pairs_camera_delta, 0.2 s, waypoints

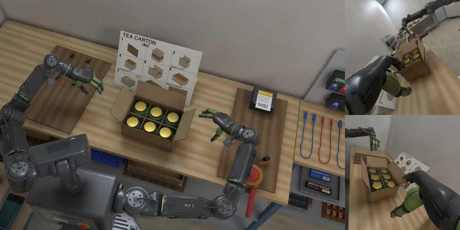R 151 54 1559, -53 30 79, -39 -92 8, 96, tips 15 -12 123, 21 106 124, 4 106 125, -12 107 122, -28 105 102. L -364 -110 1645, 33 60 73, -93 7 37, 62, tips 15 -8 125, 24 -85 126, 7 -86 126, -10 -40 66, -22 -39 59. Base. Camera 1582, 7 -52 -85

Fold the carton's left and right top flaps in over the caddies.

R: position x=-2 y=+12 z=+19 rotation rx=-0.1 ry=-0.1 rz=+0.0 thumb thumb_x=+0 thumb_y=+0 thumb_z=+0 index index_x=+0 index_y=+0 index_z=+0 middle middle_x=+0 middle_y=+1 middle_z=+0 ring ring_x=+0 ring_y=+0 ring_z=+0 little little_x=+0 little_y=+0 little_z=+0 | L: position x=-1 y=+12 z=+19 grip=+1 thumb thumb_x=+0 thumb_y=+1 thumb_z=+0 index index_x=+0 index_y=+0 index_z=+0 middle middle_x=+0 middle_y=+0 middle_z=+0 ring ring_x=+0 ring_y=+0 ring_z=+0 little little_x=+0 little_y=+0 little_z=+0 | base forward=+0 left=+0 turn_left=+0.0
